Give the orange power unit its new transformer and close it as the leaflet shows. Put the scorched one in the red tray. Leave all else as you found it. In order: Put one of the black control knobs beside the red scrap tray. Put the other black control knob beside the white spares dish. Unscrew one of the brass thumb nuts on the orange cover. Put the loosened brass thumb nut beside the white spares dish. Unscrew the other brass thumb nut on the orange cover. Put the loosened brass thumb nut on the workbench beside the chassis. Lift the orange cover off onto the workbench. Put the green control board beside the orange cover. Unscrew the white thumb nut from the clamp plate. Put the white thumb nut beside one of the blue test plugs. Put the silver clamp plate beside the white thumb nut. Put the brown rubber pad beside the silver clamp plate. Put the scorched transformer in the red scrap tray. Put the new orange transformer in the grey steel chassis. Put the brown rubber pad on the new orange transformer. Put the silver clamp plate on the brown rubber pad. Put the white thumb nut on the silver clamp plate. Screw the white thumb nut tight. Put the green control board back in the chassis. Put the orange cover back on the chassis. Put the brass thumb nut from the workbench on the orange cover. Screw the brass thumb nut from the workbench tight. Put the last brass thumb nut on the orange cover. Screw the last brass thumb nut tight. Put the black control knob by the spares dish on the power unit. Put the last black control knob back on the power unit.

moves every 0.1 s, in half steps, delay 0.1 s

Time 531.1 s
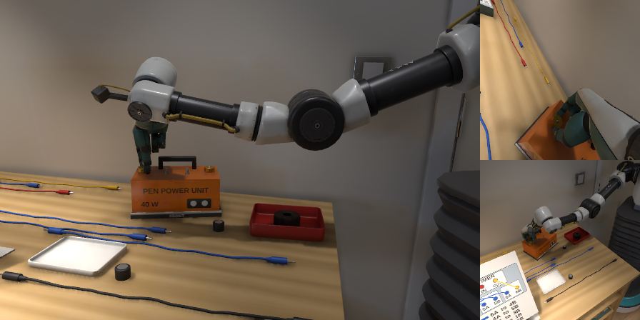C514 R445556454500600500456500590012t511528624i515566625m507545563r490543556l478542550e533521415

R504494500500410500500
R504494500500438502500t500498500m500500501
R504494500500472502500t500499500m500500502r500499501l500499501
Rt501499500m500499506r500499502l501497503
Rt502500500m500499507r500498506l500499504
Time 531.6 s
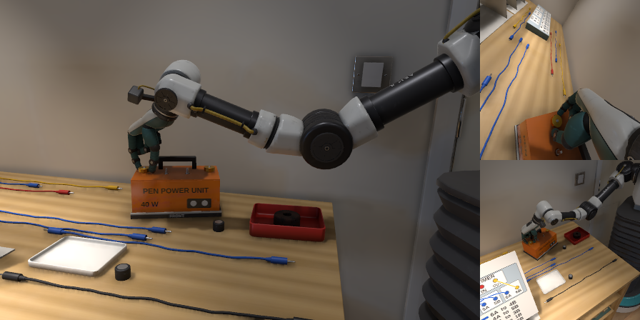C514 R445555455499600500419499558015t512526624i515568625m507544564r490542556l478541551e540531424

Rt502500500m500499506r500499504l500499503
Rm499500505l501499505
Rt501505500i500495500m499500504r500499505l501499505
R504496498500502500500t501502500i500498500
R502496498500504500500t501510498i501490498m500501499r500500502l500501501
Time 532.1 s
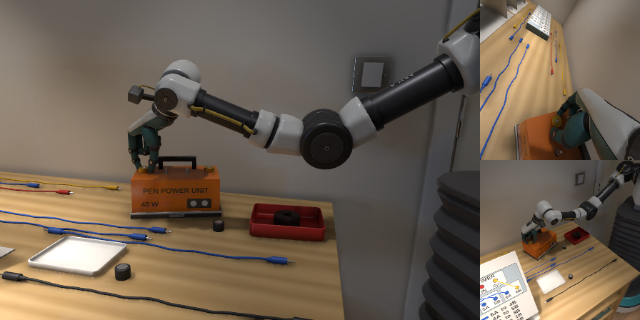C514 R445555455499600500419499558012t514528624i515567626m506543573r491540564l479539558e540531424

R502496496500506500500t502517495i503482494m500500497r500501498l500500498
R502496496500506500500t503523492i504476491m500500497r500500497l501500497
R504496496500506500500m500500497r500500497l501500497
R504496496500508500500t503523492i503476491m500500497r499500497
R502496496500518500500m500500497r499500497l500500498
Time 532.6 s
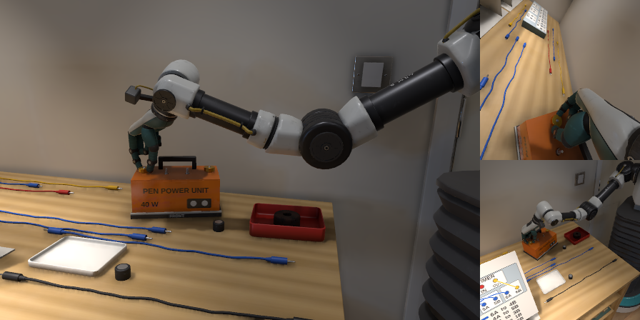C514 R445556455500600500422500562009t514530623i516565625m506543570r491540562l479539556e540531423

R504496498500530500500t504523492m500500497r500500497l500500498
R504496498500540500500m500500497l500501498
R504496498500544500500t506523492m500500497r500501498l500501498
R504496498500546500500
R504496498500546500500t509523492i504477491m500501498r500501498l500501498
